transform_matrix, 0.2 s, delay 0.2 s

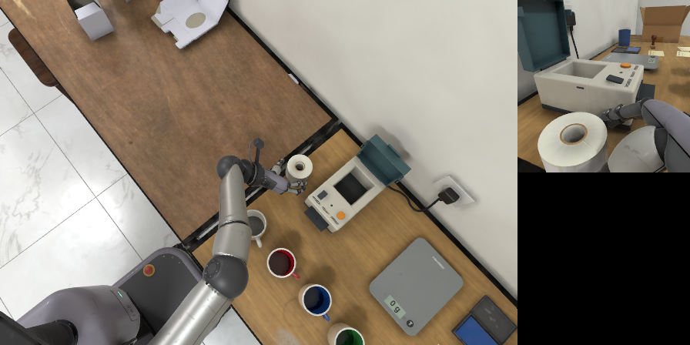R 652 0 54, 76 0 -65, 0 -100 0, 81, tips 13 -8 104, 20 86 105, 5 88 106, -8 34 55. Camera 394 -137 1018, 18 20 -96, 76 -65 1
matrix: 0.647 0.000 0.762 0.652 0.000 -1.000 0.000 0.000 0.762 0.000 -0.647 0.054; gripper: 0.081; thumb: 0.013 -0.008 0.104; index: 0.020 0.086 0.105; middle: 0.005 0.088 0.106; ring: -0.008 0.034 0.055

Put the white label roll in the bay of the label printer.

matrix: 0.647 0.003 0.762 0.666 0.003 -1.000 0.002 0.000 0.762 0.001 -0.647 0.037; thumb: 0.013 -0.009 0.103; index: 0.020 0.087 0.105; middle: 0.005 0.087 0.105; ring: -0.009 0.034 0.056
